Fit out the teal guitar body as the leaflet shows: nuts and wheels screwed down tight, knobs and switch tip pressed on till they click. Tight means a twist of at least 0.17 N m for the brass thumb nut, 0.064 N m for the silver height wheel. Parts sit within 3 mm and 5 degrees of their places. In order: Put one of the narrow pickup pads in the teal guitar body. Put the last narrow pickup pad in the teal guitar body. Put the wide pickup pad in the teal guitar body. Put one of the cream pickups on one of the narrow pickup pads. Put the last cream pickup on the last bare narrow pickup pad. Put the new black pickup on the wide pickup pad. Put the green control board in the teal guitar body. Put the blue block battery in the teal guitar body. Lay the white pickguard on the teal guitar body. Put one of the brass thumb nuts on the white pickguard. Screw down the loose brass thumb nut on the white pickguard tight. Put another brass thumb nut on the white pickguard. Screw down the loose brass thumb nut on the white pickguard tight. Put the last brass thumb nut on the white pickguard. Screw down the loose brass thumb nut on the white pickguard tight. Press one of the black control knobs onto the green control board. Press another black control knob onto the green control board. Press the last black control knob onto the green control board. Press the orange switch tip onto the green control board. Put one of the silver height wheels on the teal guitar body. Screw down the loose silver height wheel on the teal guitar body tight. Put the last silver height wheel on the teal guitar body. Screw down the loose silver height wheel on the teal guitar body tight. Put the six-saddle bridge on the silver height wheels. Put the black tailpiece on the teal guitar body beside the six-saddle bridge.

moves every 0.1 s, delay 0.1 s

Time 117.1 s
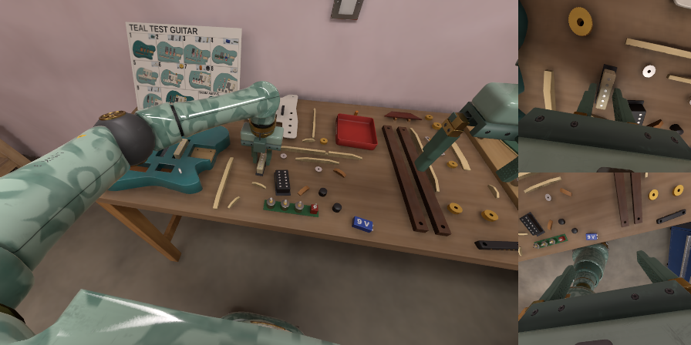C553 R579563300500600499599500484110e630522252 L502620354500600500598500481030e441560314 E510552

hold
hold
L500499499500500500470
hold
hold
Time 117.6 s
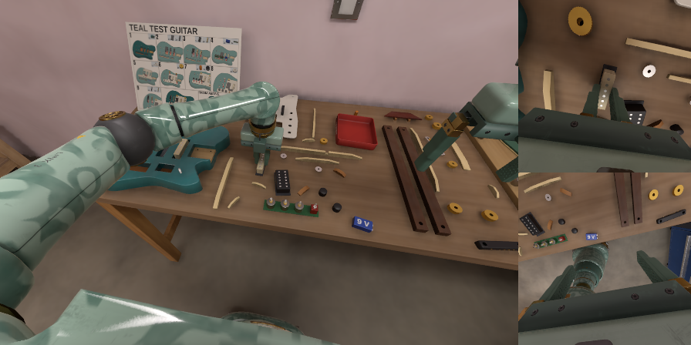C553 R579563300500600499599500484110e630522252 L502621354500600500598500481019e441560314 E510552

hold
L499492500
L500480500
L496467500
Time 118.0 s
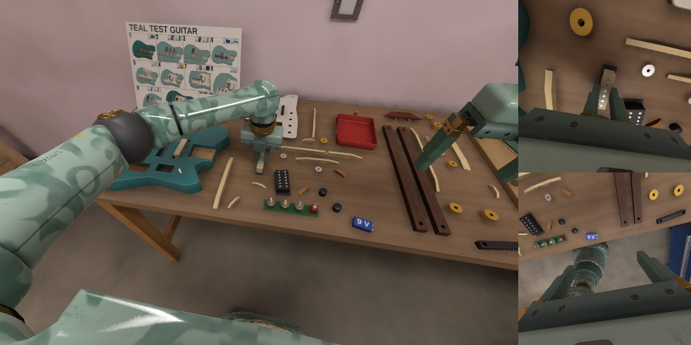C553 R579563300500600499599500484110e630522252 L502618354500600500598500481018e441559314 E510552

L490456500
L477455502
L462465505499499500500
L450479506
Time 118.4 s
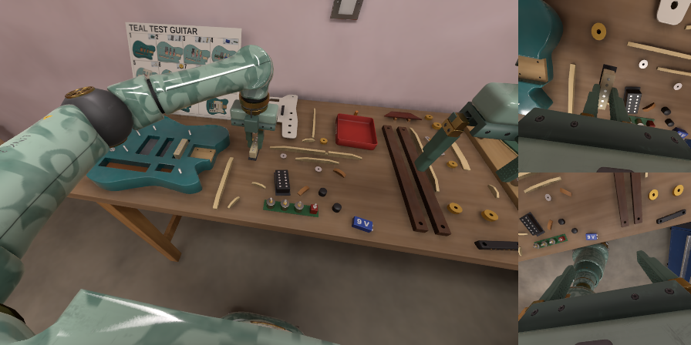C553 R579563300500600499599500484110e630522252 L495602355500600501598500481018e435550316 E510552

L445490507
L443497507500499500500e458503489
L442499507
L443500507
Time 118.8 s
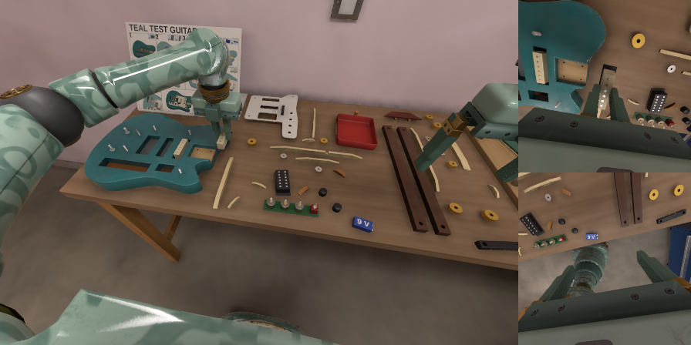C553 R579563300500600499599500484110e630522252 L472598358501600500598499482018e417548313 E510552

L443500507499499500500
L444500507
L444499508
L444501508500499501500
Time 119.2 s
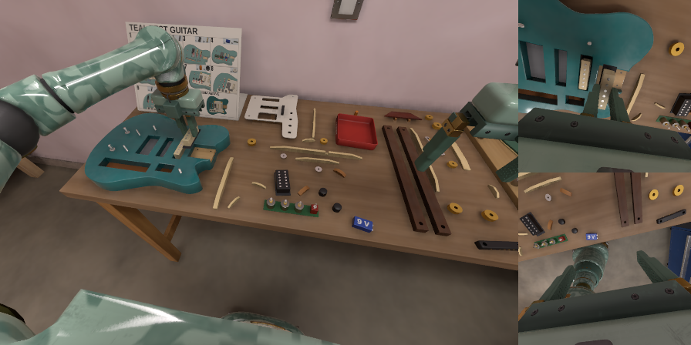C553 R579563300500600499599500484110e631522252 L447598361501600500599499483018e402548306 E510552

L447504507
L456508505
L473512503
L487512501
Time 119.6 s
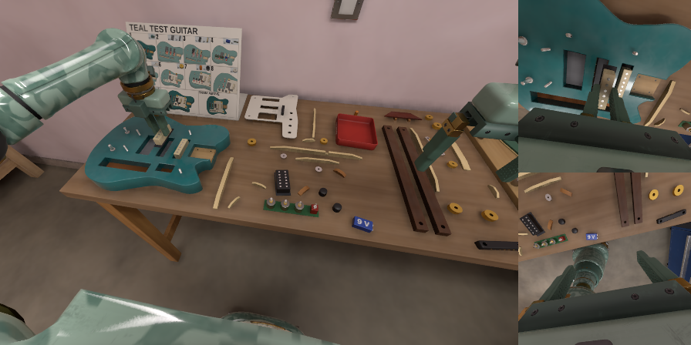C553 R579563300500600499599500484110e631522252 L427600364501600499599499484018e393549300 E510552

hold
L500501500
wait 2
L500500499
L500502499
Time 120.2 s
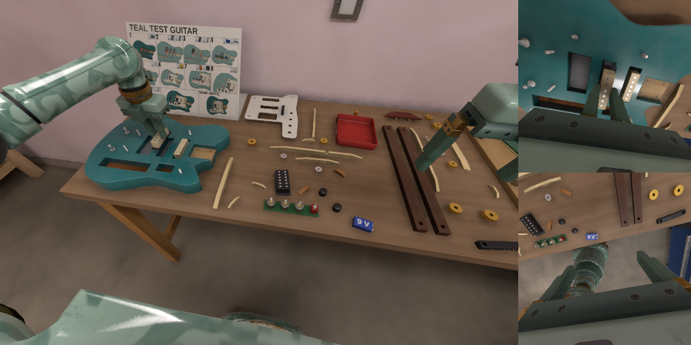C553 R579563300500600499599500484110e631522252 L425603364500600500599500484018e392550299 E510552

L500504500
L501504500501499500500
L501504500
L500504500
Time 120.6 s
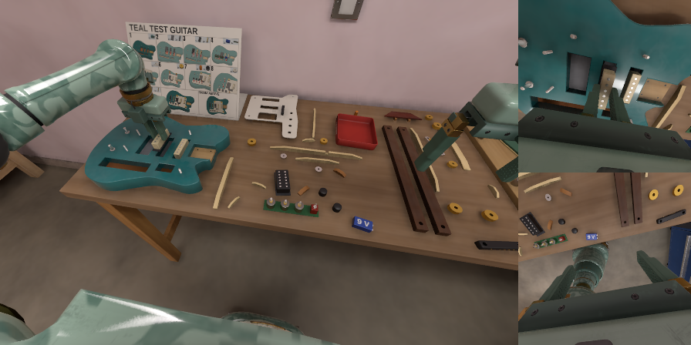C553 R579563300500600499599500484110e631522252 L425605364500600500599500484018e392551299 E510552

L500504500
L501504499
L501504499
L500504499
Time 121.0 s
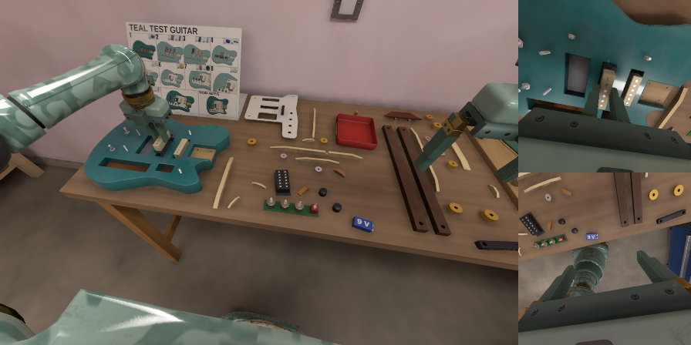C553 R579563300500600499599500484110e631522252 L425607364500600500599500485018e392552299 E510552

L500504500
L500505500
L500505500
L499505499
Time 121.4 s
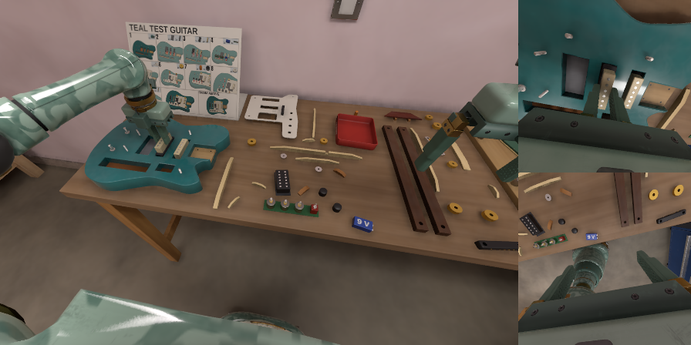C553 R579563300500600499599500484110e631522252 L425609364500600500599500485018e393553299 E510552

L500505499
L500505499
L500504500
L500504500
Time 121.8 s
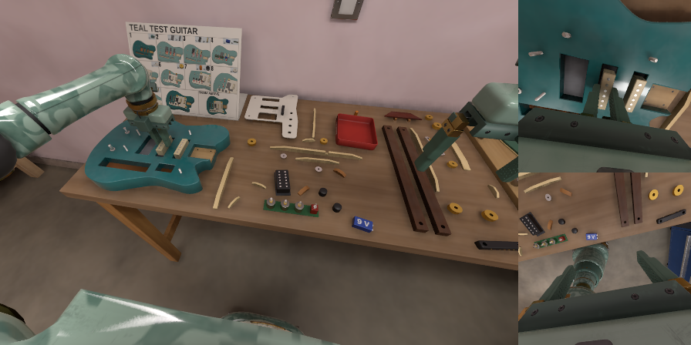C553 R579563300500600499599500484110e631522252 L425611364500600500599500485018e393554299 E510552

L500503500
hold
L500500499
hold
